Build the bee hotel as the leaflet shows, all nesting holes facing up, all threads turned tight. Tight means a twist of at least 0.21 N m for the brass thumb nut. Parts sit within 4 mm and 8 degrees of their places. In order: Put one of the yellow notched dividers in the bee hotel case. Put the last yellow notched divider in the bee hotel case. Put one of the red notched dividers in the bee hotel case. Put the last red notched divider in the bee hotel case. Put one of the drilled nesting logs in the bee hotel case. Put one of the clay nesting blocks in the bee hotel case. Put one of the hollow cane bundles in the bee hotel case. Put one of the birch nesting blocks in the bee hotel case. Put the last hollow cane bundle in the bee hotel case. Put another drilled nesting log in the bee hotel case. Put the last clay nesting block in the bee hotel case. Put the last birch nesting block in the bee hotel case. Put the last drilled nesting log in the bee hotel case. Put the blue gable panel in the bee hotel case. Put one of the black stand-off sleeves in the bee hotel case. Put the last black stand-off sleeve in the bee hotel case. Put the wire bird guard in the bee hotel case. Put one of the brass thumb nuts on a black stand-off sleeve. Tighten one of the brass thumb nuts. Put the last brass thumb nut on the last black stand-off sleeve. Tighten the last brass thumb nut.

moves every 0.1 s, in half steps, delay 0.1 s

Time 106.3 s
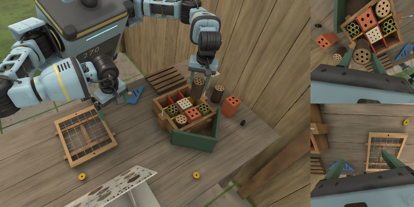C551 R463666374500600500432500427110e392612344 L552662411499600501403499524053e544616486

hold
hold
L502518501
L504538500
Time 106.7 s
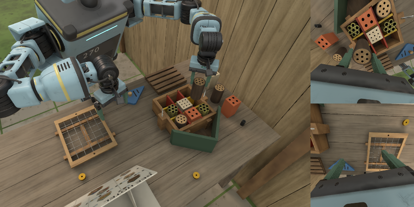C551 R463666374500600500432500427110e392612344 L553662411499600500403499524053e544616486

L504542500500502500500
L503534499
L500532500
L499534502
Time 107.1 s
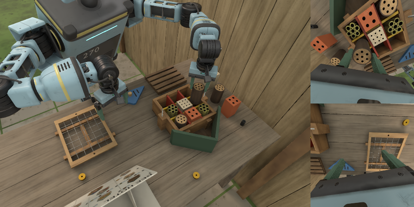C551 R463666374500600500432500427110e392612344 L553671411499600500403499525053e545621487

L499542502e502516504
L500552500e501518506
L500554500
L500552500
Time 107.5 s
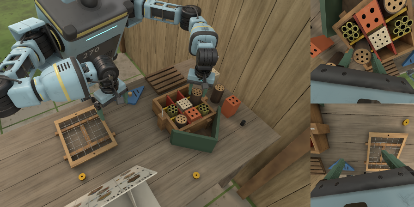C551 R463666374500600500432500427110e392612344 L553681411499600500403499525053e545625487

L500544500
L500532500
L500516500
L500504500
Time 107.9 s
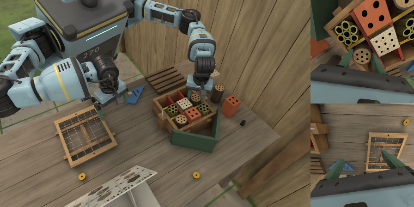C551 R463666374500600500432500427110e392612344 L553690411499600500403499525053e545630487

hold
hold
L500500500500500500510
L500500500500500500506
hold
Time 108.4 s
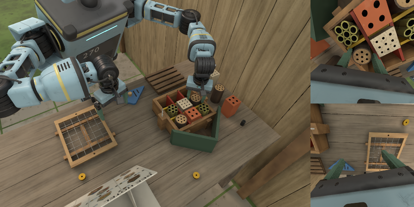C551 R463666374500600500432500427110e392612344 L553690411499600500403499525063e545630487

hold
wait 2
L500472500
L500448500497498501503
L510446499493486500500
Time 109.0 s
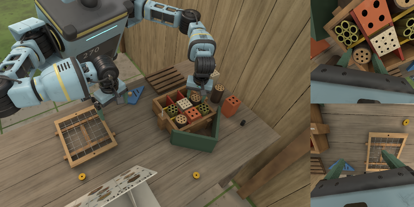C551 R463666374500600500432500427110e392612344 L553688411499600500403499525059e545629487

L524462499489474502504
L540476497486468503500e507488516
L554490496485466502504
L566498497483466501500
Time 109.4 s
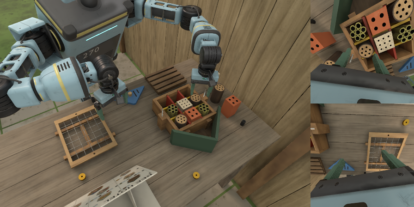C551 R463666374500600500432500427110e392612344 L558679411498600493400499509065e546626490

L572504498482466498503
L575506498483466497500
L575508498483466497503
L575508498483466497500
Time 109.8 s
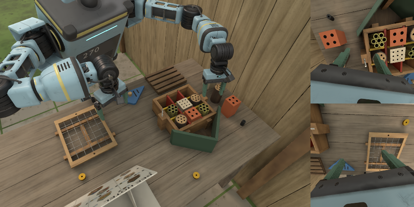C551 R463666374500600500432500427110e392612344 L574679410503598480402499482072e547627494

L575506498484468495503
L574506499485468493500
L572506498485468493500e497502498
L560504498487472494500
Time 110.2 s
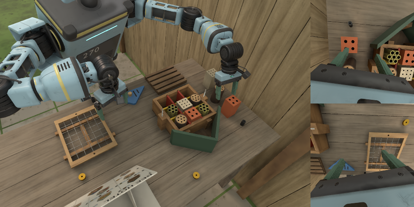C551 R463666374500600500432500427110e392612344 L590681410512595471409499458078e547630494

L545502500492480495500
L523502501496490495500
L507500500498496496503
hold
